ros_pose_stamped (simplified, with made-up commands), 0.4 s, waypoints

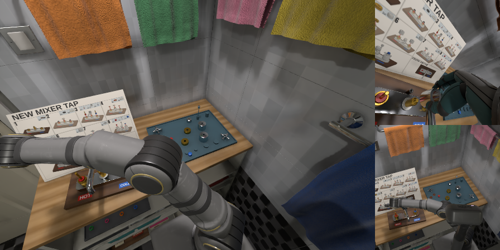R 434 296 171, -6 -8 -100, 80 -60 0, 26, tips 13 20 104, 20 58 105, 5 58 105. Base. Camera 13 123 624, 65 -32 -69, -45 -90 0
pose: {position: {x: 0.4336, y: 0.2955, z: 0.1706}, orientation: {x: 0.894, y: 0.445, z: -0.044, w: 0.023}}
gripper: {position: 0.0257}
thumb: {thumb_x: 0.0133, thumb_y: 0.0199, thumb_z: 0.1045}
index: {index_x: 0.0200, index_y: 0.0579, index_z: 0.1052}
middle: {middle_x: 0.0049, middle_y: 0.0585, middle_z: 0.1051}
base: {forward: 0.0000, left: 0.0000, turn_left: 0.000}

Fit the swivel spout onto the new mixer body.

pose: {position: {x: 0.4342, y: 0.2989, z: 0.1588}, orientation: {x: 0.894, y: 0.445, z: -0.046, w: 0.020}}
gripper: {position: 0.0113}
thumb: {thumb_x: 0.0163, thumb_y: 0.0498, thumb_z: 0.0925}
index: {index_x: 0.0180, index_y: 0.0425, index_z: 0.1004}
middle: {middle_x: 0.0046, middle_y: 0.0439, middle_z: 0.0992}
base: {forward: 0.0001, left: -0.0002, turn_left: 0.000}
